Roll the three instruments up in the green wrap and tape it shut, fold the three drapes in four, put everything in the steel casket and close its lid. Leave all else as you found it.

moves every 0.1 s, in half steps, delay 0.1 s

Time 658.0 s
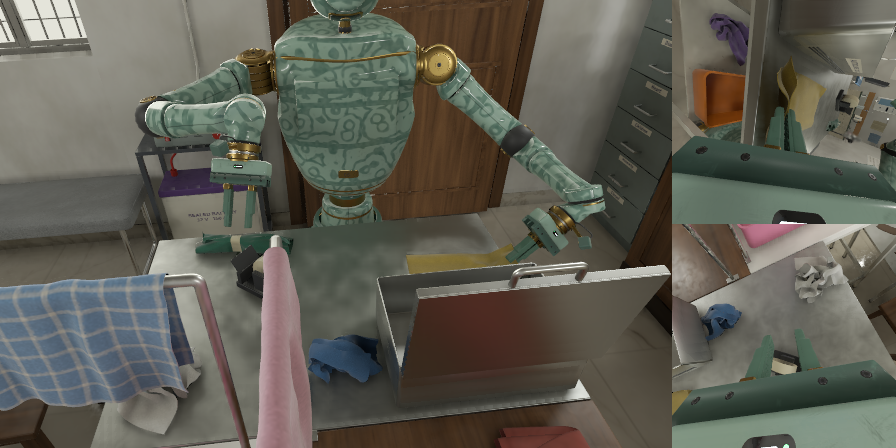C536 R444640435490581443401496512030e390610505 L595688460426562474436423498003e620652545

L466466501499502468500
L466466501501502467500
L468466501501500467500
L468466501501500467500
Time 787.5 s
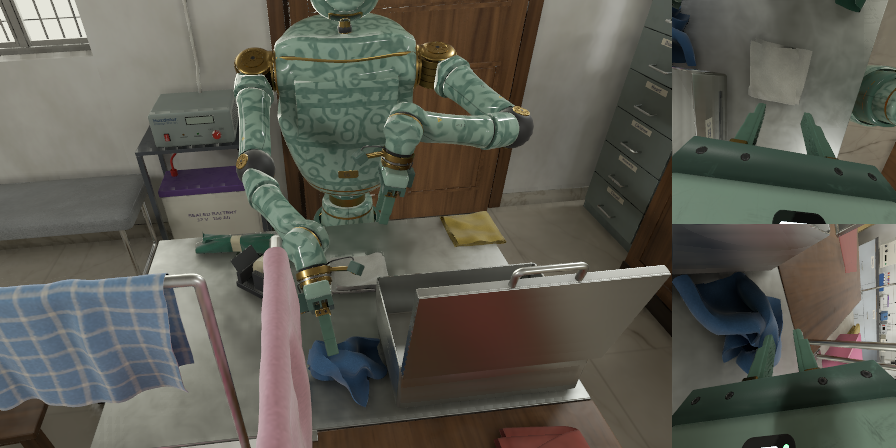C536 R491681389523562425502423437021e446640494 L519658467479598494498506600050e596620498

hold
hold
R500498502500500500494
hold
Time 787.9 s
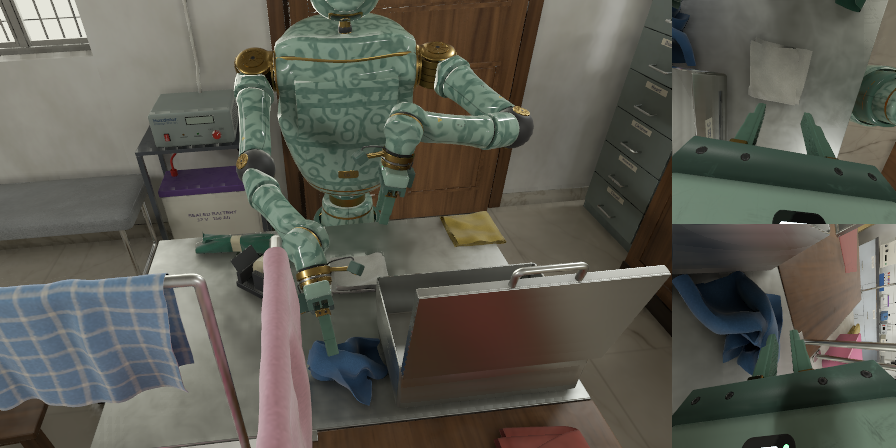C536 R491681389523562425502423437018e446639494 L519658467479598494498505600050e596620498

hold
R500500500500500500496
hold
R500498502500500500497
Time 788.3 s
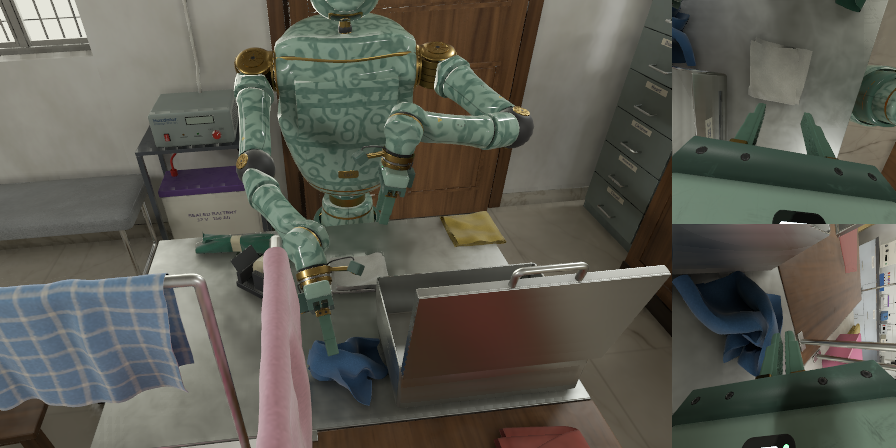C536 R490681389522562425502423437006e446639494 L519658467479598494498505600050e596620498

hold
hold
hold
R498488516496502501510
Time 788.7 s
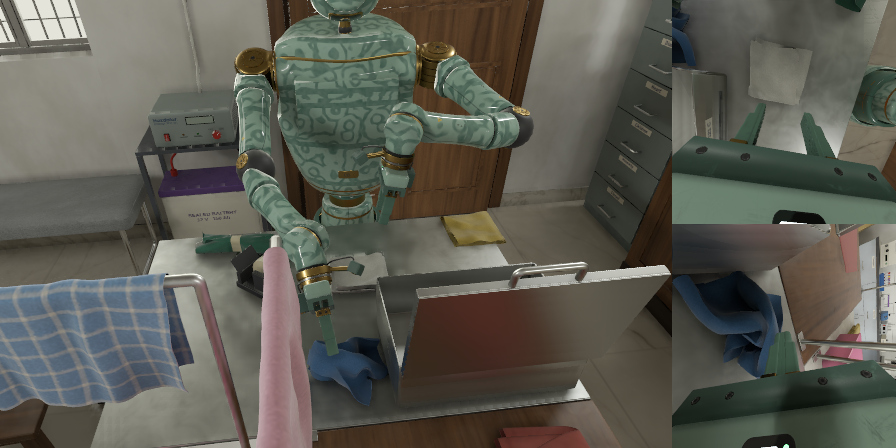C536 R491681389522562425502423437000e446640494 L519658467479598494498505600050e596620498

R495476533490504503520
R490472542488506504500
R490476540488506504509
R491494534488508504500
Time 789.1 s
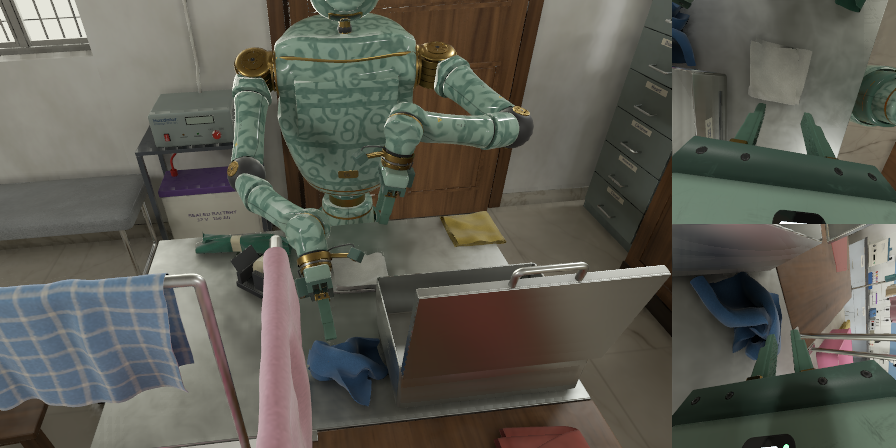C536 R489677396519558420502419442030e439646498 L519658468479598494498505600050e596620498

R492514527484510504509
R492524525482510505500
R493524521485510506500
R496520503490506503500
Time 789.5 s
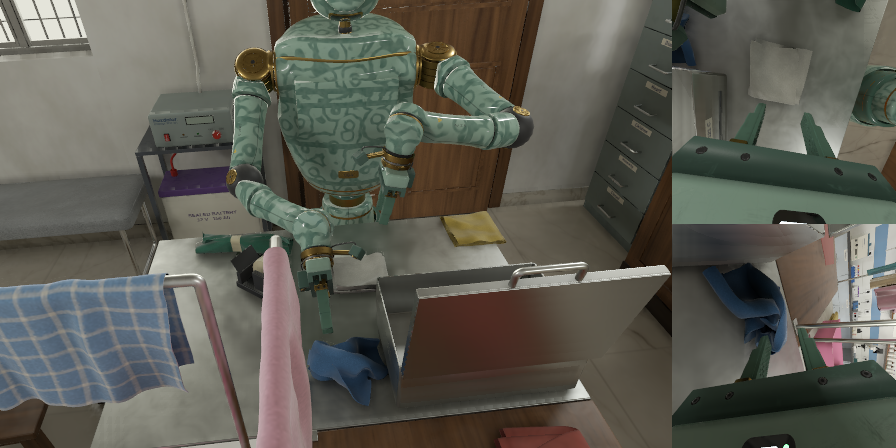C536 R487680401511549414501413451038e435654504 L519658467479598494498505600050e596620498

R503516479
R504516469
R504516469
R504516471
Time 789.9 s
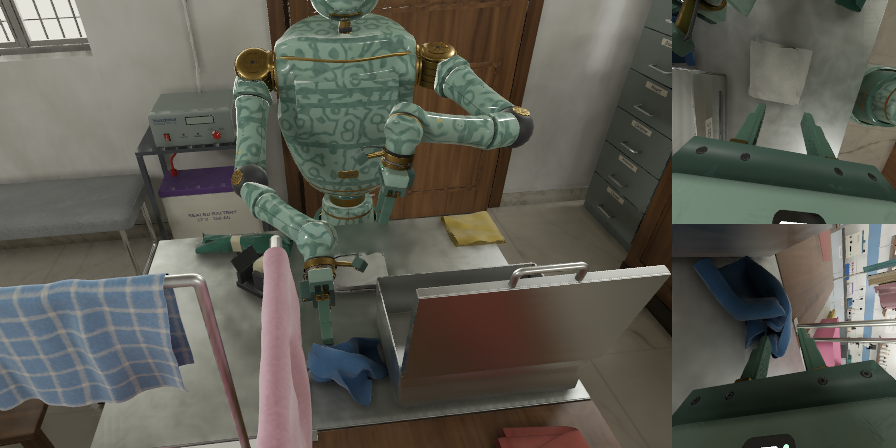C536 R488684397509547412501412453038e439654504 L519658467479598494498505600050e596620498

R502512471
R502508484
hold
hold
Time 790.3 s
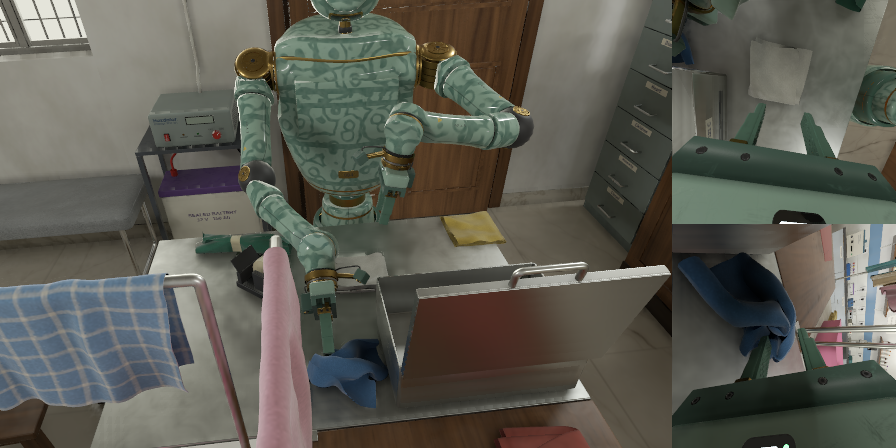C536 R488687392510547412501412453038e444650501 L519658467479598494498506600050e596620498

R498498500500500500494
hold
R500498500500500500494
hold
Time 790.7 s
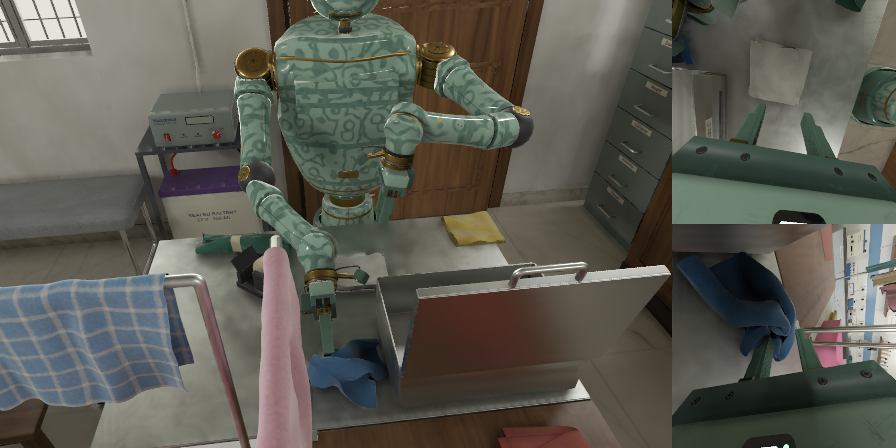C536 R488686392510547412501412453028e444650501 L519658467479598494498505600050e596620498

R500498502500500500495
hold
hold
R500498500500500500494
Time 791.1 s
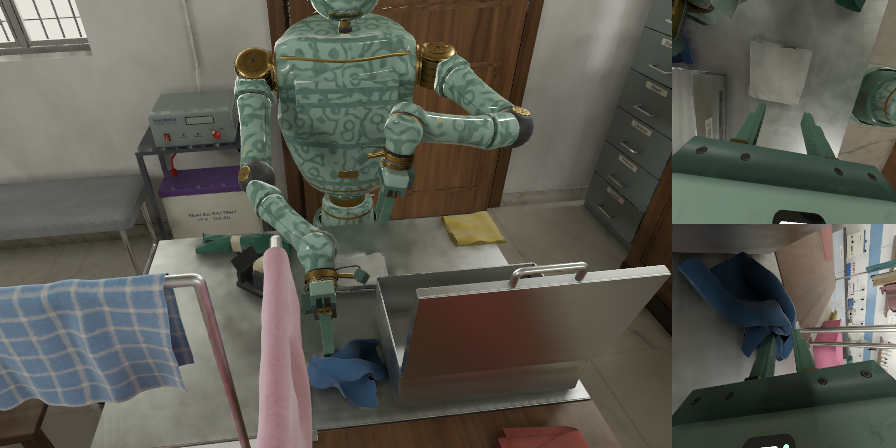C536 R488686392510547412501412453023e444650501 L519658467479598494498505600050e596620498

hold
R500498502500500500494
hold
hold
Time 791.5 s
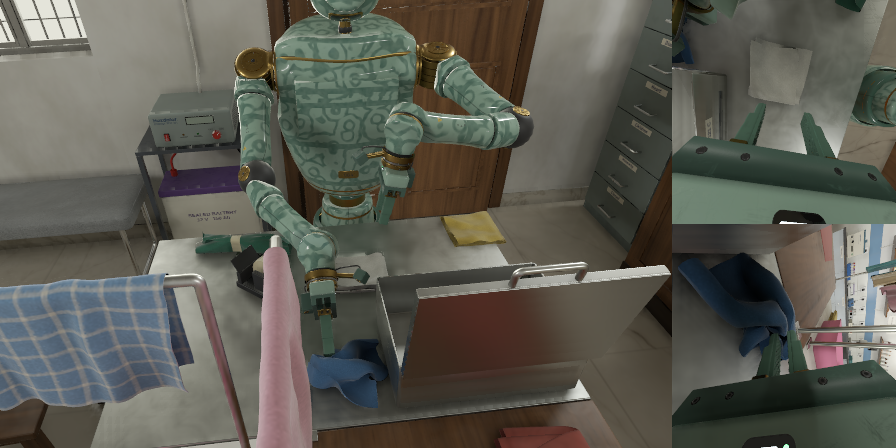C536 R488686392510547412501412453011e444650501 L519658467479598494498505600050e596620498

hold
R500500500500500500497
hold
R500498500498500500497
hold
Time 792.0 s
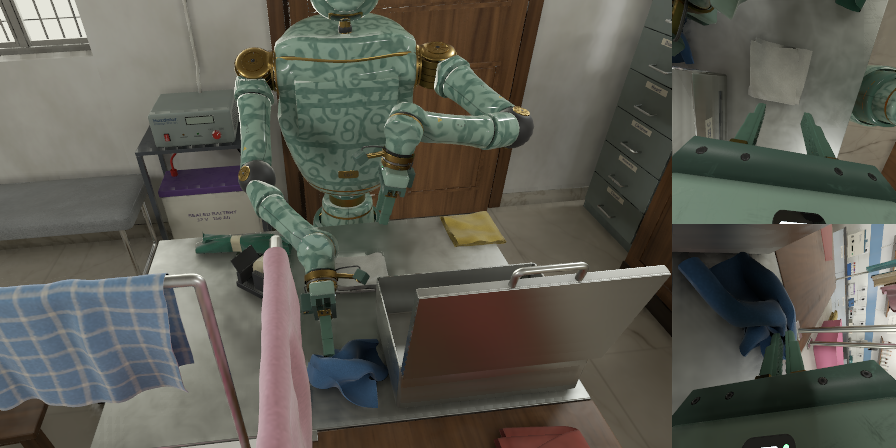C536 R488686392510547412501412453006e444650500 L519658467479598494498505600050e596620498

hold
hold
R501480504502500500497
R499462506504500499500
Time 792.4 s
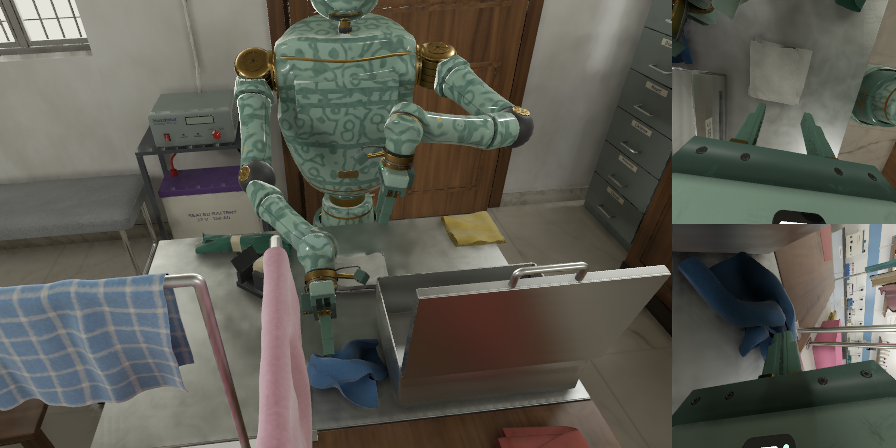C536 R488686392509546412501412453002e444650501 L519658467479598494498505600050e596620498

R497456508504500501500
R499456506504500501504
R499456506
R499454506504500499500 L500498502
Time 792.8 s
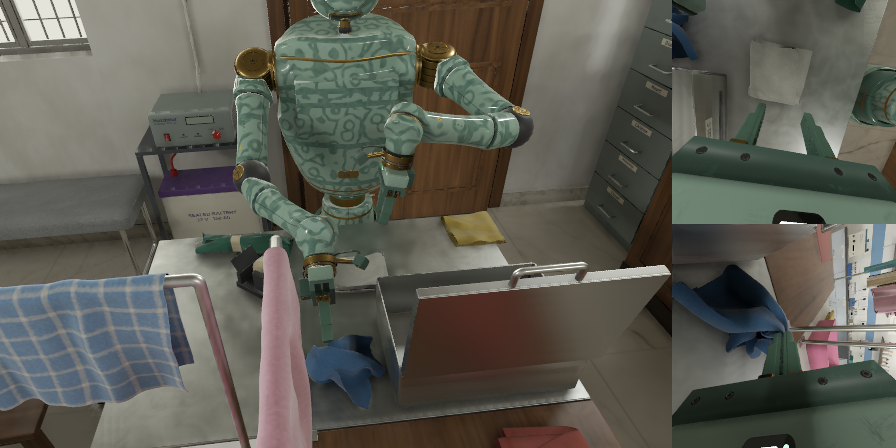C536 R488677393509549413501413451002e441649500 L519658467479598494498505600050e596620498

R497444510 L502494502499496508500
R496432513 L504488501498494516500e523522517
R498428512502500502500 L508486501497494519500
R498426512 L506486499497494519500
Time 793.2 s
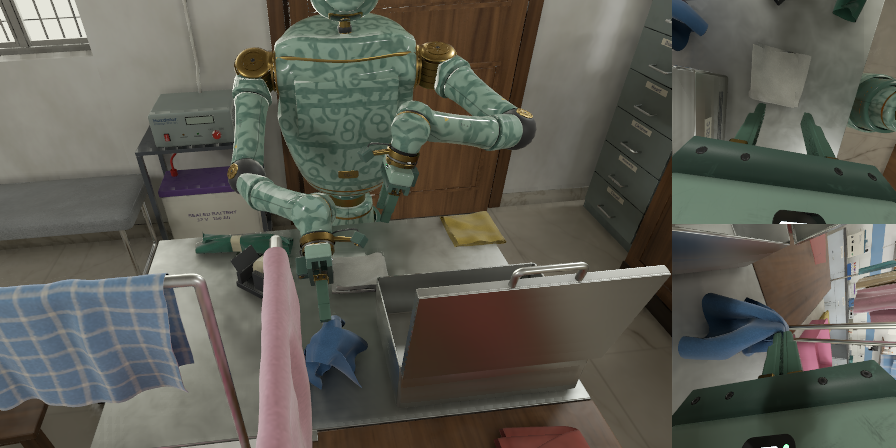C536 R487664396509551414501414449002e438648499 L519656468472596493495506600050e598622500

R498424512502500500500 L506486499497494519500
R496426513 L506486499497494519500
R496426513502502500500 L506486499497494519500
R498426514 L506486501497494519500
